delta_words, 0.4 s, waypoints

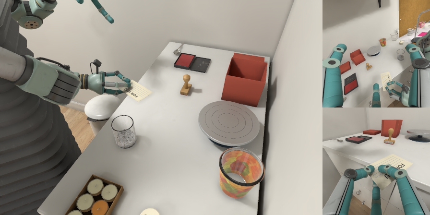R -159 528 702, 97 21 13, 1 49 -87, 12, tips 0 -13 147, 12 7 147, -13 7 147. L -195 217 745, 67 24 -70, -66 -23 -71, 142, tips 0 82 147, 71 -41 147, -71 -41 147. Camera 536, -2 69 73, 100 4 0

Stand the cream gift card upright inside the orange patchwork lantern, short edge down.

R right 0 close 12t500506498i492495496m508495496 L right 0 tipaway 0
